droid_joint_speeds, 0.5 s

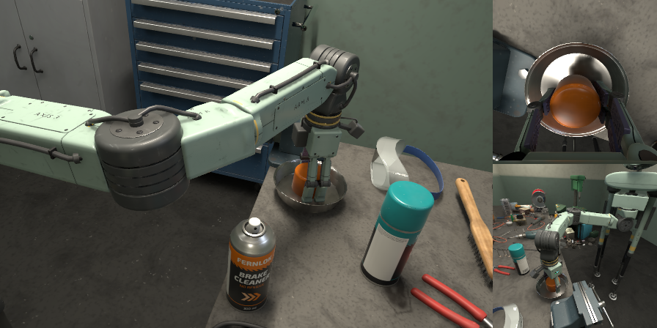R joints 61 97 -88 81 97 -93 -140, 780 -203 33, 0 0 -100, -35 -94 0, 64. Torso joints 592. Camera 340 -662 522, 43 68 -59, 87 -49 7

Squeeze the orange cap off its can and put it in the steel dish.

[0.00, -0.01, 0.00, 0.00, -0.01, 0.01, 0.00, 0.33, -0.001]
